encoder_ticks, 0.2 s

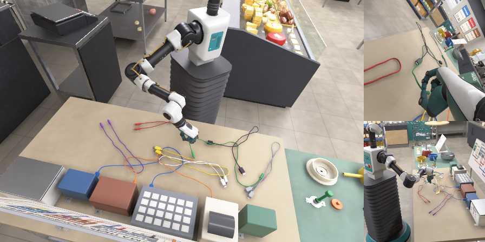R joints -8 63 116 72 -54 -37, 420 -373 49, 17 -13 -98, 61 79 0, 0, tips 19 39 106, 23 50 108, 7 45 63, -10 43 56, -22 42 51. Torso joints 328. Base. Camera 878 -775 910, -53 39 -75, 53 85 7
1954,2761,3364,2862,1434,1625,0,19,39,106,23,50,108,7,45,63,-10,43,56,-22,42,51,328,0,0,2048

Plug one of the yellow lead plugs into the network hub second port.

1955,2762,3360,2867,1435,1620,0,19,45,103,21,45,104,7,45,63,-11,43,56,-21,42,51,328,-2,7,2030
